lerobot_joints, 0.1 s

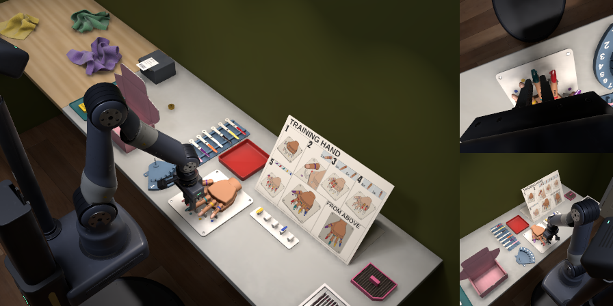R joints 18 20 120 3 40 -17, 340 -85 63, 1 3 -100, 6 100 3, 18. Torso joints 503. Base. Camera -288 -1006 1444, 46 52 -72, 75 -66 -1
{"j1.pos": 18.4, "j2.pos": 19.9, "j3.pos": 119.5, "j4.pos": 2.6, "j5.pos": 40.4, "j6.pos": -17.1, "grip.pos": 16, "t1.pos": 503.1, "forward.pos": 0.0, "left.pos": 0.0, "turn_left.pos": 0.0}

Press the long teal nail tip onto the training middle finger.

{"j1.pos": 17.1, "j2.pos": 19.4, "j3.pos": 119.3, "j4.pos": 0.3, "j5.pos": 40.5, "j6.pos": -14.0, "grip.pos": 16, "t1.pos": 503.1, "forward.pos": 0.0, "left.pos": -0.1, "turn_left.pos": 0.0}
